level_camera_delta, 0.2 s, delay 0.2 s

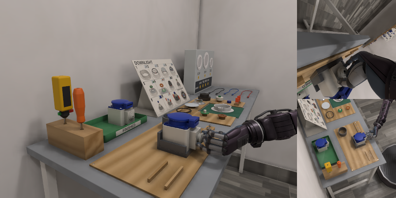R 157 234 501, -83 1 55, -51 38 -77, 19, tips 13 15 105, 17 60 106, 4 33 90, -8 26 75, -17 33 79. Base. Camera 283, 0 23 97, 100 0 0

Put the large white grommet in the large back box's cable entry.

R500500500500500500531t500481500i499519499m500505507r500500500l501500499 B500500500
